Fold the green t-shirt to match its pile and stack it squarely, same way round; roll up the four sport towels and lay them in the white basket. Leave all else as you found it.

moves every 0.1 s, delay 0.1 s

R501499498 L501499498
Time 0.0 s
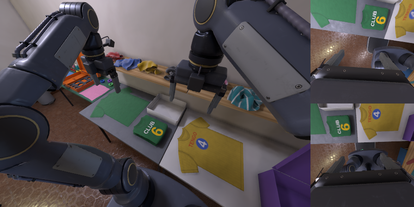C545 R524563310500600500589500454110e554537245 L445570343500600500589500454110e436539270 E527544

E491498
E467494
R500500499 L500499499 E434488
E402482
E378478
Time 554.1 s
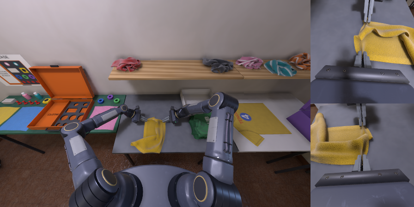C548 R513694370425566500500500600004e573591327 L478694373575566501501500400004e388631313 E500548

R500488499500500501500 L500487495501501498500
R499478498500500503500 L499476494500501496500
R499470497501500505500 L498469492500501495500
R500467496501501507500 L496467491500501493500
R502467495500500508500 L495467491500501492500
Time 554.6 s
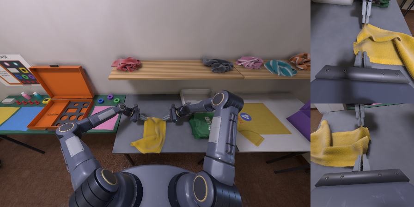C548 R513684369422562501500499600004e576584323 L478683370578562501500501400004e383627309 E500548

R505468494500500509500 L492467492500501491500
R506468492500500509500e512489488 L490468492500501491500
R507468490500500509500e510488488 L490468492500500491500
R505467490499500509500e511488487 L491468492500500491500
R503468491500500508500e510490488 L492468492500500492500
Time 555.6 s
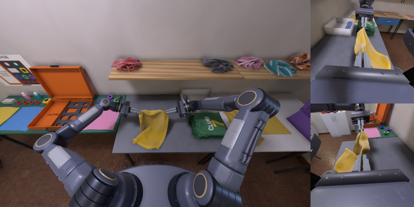C548 R517650362407537501501500600004e586571309 L470650362593537500500501400004e373627296 E500548

R500466492500500508500 L497465492500500492500
R500466492500500508500 L497466493500500492500
R500466493500500508500 L497467494500500492500
R500466495500500507500 L498466494500500493500
R500466495500500506500 L498466495500500494500
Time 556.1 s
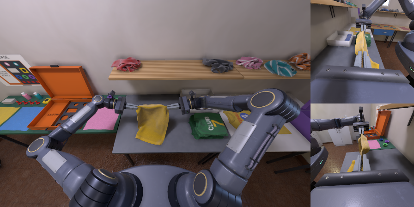C548 R516630358402522501501500600004e589564300 L467630358598521500500501400004e371625291 E500548

R499466495500500506500 L497465495500500494500
R500466495500500506500 L497465495500500494500
R500465496500500506500 L498466496500500494500e501498502
R500466496500500506500 L499466496500501494500
R499468497500500506500 L499467497500501494500
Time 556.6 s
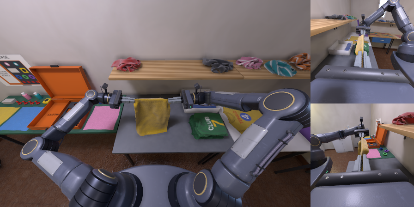C548 R516612356401511501501500600004e589558293 L466612357599511500500500400004e370622290 E500548

R499473498500500505500 L499472497500500495500
R500480499500500504500 L499480498500500496500
R501489499 L499489499
R501496499
hold
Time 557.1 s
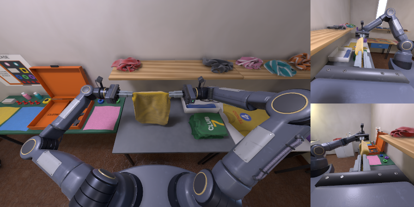C548 R516602356400505501501500600004e589556291 L466601356600505499499500400004e370620291 E500548

hold
hold
hold
R501500498
hold
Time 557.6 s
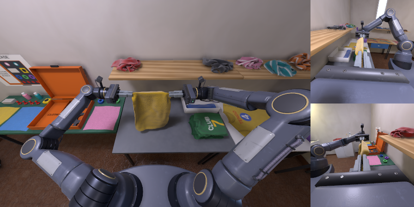C548 R515601356400505501501500600004e589556291 L466601356600504499499500400004e370620291 E500548

hold
hold
hold
hold
hold
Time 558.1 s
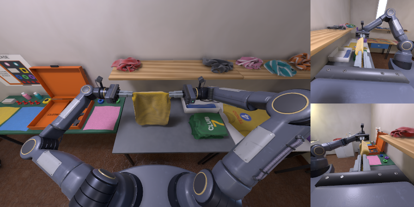C548 R516602356400505501501500600004e589556291 L466601356600504499499500400004e370620291 E500548

hold
hold
hold
hold
hold
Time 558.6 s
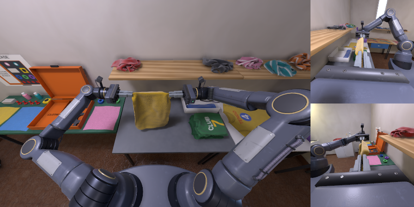C548 R516602356400505501501500600004e589556291 L466601356600504499499500400004e370620291 E500548

hold
R501499499
hold
hold
hold
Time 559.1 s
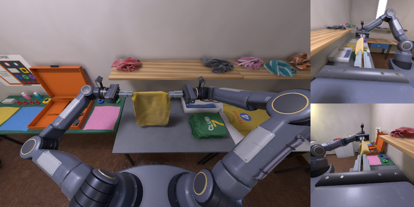C548 R516602356400505501501500600004e589556291 L466601356600504499499500400004e370620291 E500548

hold
hold
hold
hold
hold
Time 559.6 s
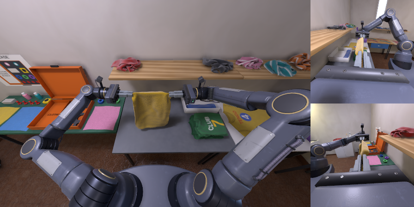C548 R516602356400505501501500600004e589556291 L466601356600504499499500400004e370620291 E500548

hold
hold
hold
hold
hold
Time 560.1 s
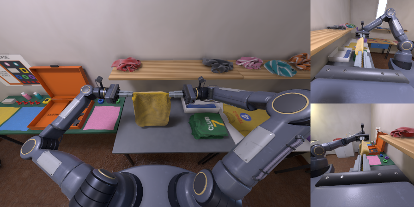C548 R516602356400505501501500600004e589556291 L466601356600504499499500400004e370620291 E500548

hold
hold
hold
hold
hold
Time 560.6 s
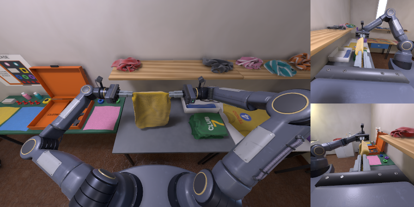C548 R516602356400505501501500600004e589556291 L466601356600504499499500400004e370620291 E500548

hold
hold
hold
hold
hold
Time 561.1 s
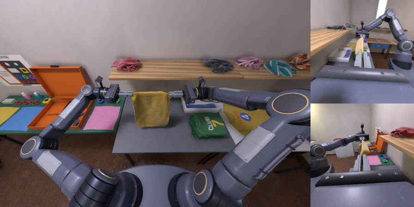C548 R516602356400505501501500600004e589556291 L466601356600504499499500400004e370620291 E500548

hold
hold
hold
hold
hold
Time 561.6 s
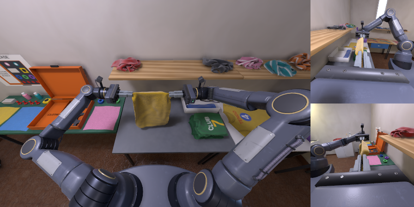C548 R516602356400505501501500600004e589556291 L466601356600504499499500400004e370620291 E500548

hold
hold
hold
hold
hold
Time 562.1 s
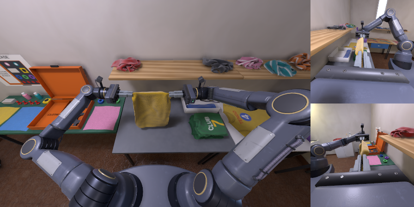C548 R516602356400505501501500600004e589556291 L466601356600504499499500400004e370620291 E500548

hold
hold
hold
hold
hold
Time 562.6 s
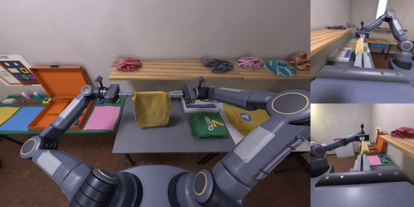C548 R516602356400505501501500600004e589556291 L466601356600504499499500400004e370620291 E500548

hold
hold
R501499499487501500500 L500499499487499500500
R501499499473501500500 L500499499473498500500
R501500499468501500500 L500499498468498500500
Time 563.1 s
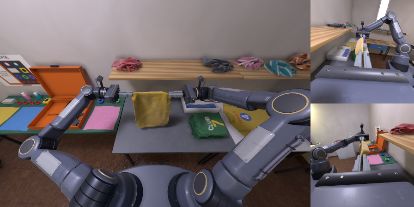C548 R516601356400505501501513599004e588556290 L466601356600504499500487401004e370619290 E500548

R501500499468502500500e493498502 L500500498468499500500
R501499499468502500500 L500500499468499500500
R501499498468501500500 L500499499468499500500
R501499499468501500500 L500498499468498500500
R501500499468502500500 L500499499468498500500
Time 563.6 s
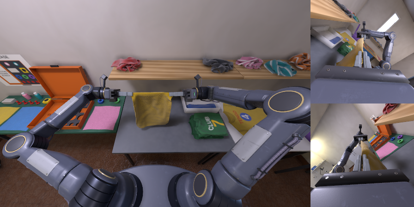C548 R516601356400505500504571570004e585554291 L466601356600505500503429430004e370606287 E500548

R500499499467502500500 L500500499468499500500
R500499498467502500500 L501499499468499500500
R501499499469502500500 L500499499469498500500e503486499
R501499499468501500500 L500499498468498500500
R501499499468501500500 L500499499469499500500
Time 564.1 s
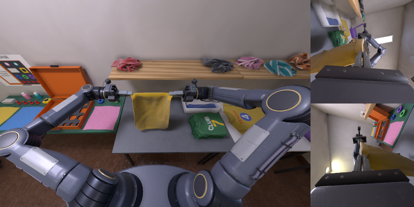C548 R516601356400505501505597523004e584554291 L465601356600505500505403478004e371598286 E500548

R501500499468502500500 L500500499469499500500
R501500499468502500500 L500499499467498500500
R500500498468502500500 L501499498468498500500
R500499499468502500500 L501499499468499500500
R501499499468502500500 L500500499469499499500
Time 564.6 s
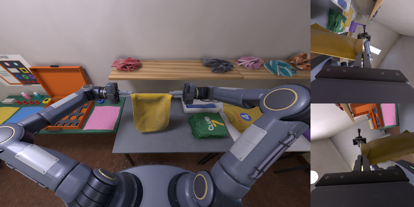C548 R516601356400505501504591458004e582553292 L466601356600505499505410542004e375586286 E500548

R501499499468501500500 L500500499468498500500
R501499499468501501500 L500499498468498500500e506488500
R501499499468502500500 L500499499469499500500
R501500499468502500500 L500499499468499500500
R500500499468502500500 L500499499468499500500
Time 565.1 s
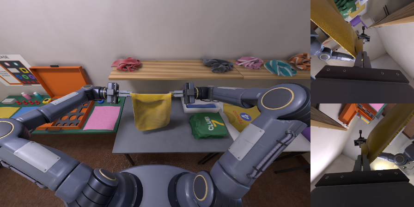C548 R516601356400505501502550414004e581552292 L466601356600504499503450586004e379579286 E500548

R500499499468502500500 L500499499469498500500
R501499499468501500500 L500500499468498500500
R501499498471501500500 L500500498470499500500
R501500499482501500500 L500499499482499500500
R501499499493501500500 L500499499493500500500
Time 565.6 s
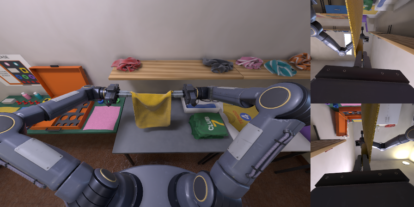C548 R516601356400504500500502400004e579552292 L465601356600504500500499600004e382573286 E500548

L500500499499500500500
hold
hold
hold
hold
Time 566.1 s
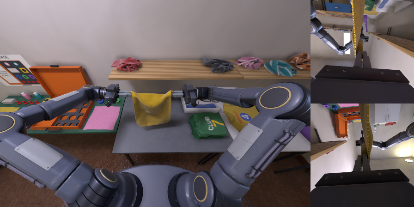C548 R516601356400504501499501400004e580552292 L465601356600504500500499600004e382573286 E500548

hold
hold
hold
hold
hold
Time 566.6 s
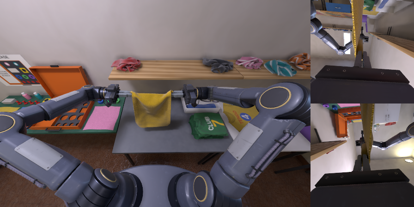C548 R516601356400504501499501400004e579552292 L465601356600504500500499600004e382573286 E500548

hold
hold
hold
hold
hold
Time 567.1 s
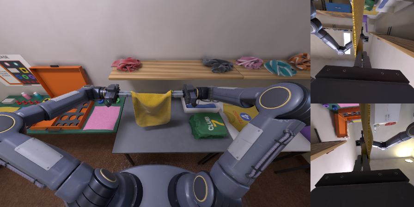C548 R516601356400504501499501400004e579552292 L465601356600504500500499600004e382573286 E500548

hold
hold
hold
hold
hold
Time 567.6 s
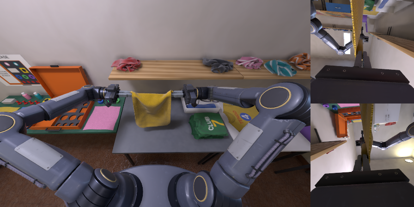C548 R516601356400504501499501400004e579552292 L465601356600504500500499600004e382573286 E500548

hold
hold
hold
hold
hold
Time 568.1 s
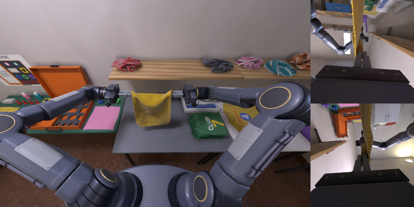C548 R516601356400504501499501400004e579552292 L465601356600504500500499600004e382573286 E500548

hold
hold
hold
hold
hold
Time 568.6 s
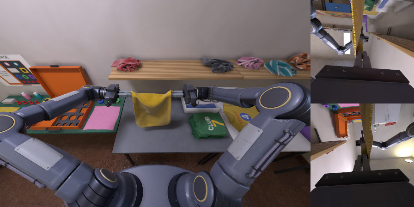C548 R516601356400504501499501400004e579552292 L465601356600504500500499600004e382573286 E500548

hold
hold
hold
hold
hold
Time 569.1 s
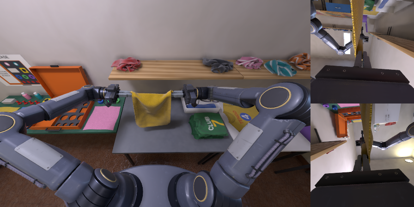C548 R516601356400504501499501400004e579552292 L465601356600504500500499600004e382573286 E500548

hold
hold
hold
R501500498496500500500 L500500498496500500500
R501501498491500500500 L500501498491500500500
R501503499486500500500 L499502498486499500500e500501501
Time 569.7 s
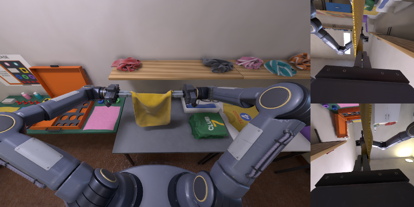C548 R516601356400504501499499400004e580552292 L465601356600504500500501600004e382573286 E500548

R502503499483501500500 L499503499483499500500
R502503498482501500500 L499503499482499500500
R502503498481501500500 L499503498482499500500
R502503499481501500500 L499503498482499500500
R502503499481501500500 L499503498481500500500
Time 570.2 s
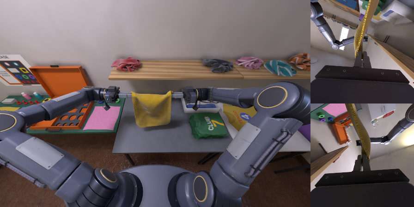C548 R516603355400504500498465406004e579552294 L465603356600504500499534594004e384572286 E500548

R502502498482500500500 L498502499482500499500
R502502498482500500500 L498502499482499499500
R502502498482501500500 L499502498482499500500
R502501498481501500500 L500502498481499500500
R502501499482501500500 L500501499481499500500
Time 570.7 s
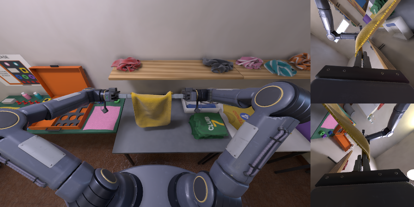C548 R517605355400504500497438422004e579553294 L465605355600504500498562579004e385570287 E500548

R502501499482501500500 L499501499481499500500
R501501498482501500500 L499501498482499500500
R501501498481500500500 L499501498482499500500
R501501498481500500500 L499501498481500500500e501500502
R501501499482501500500 L500501499481500500500
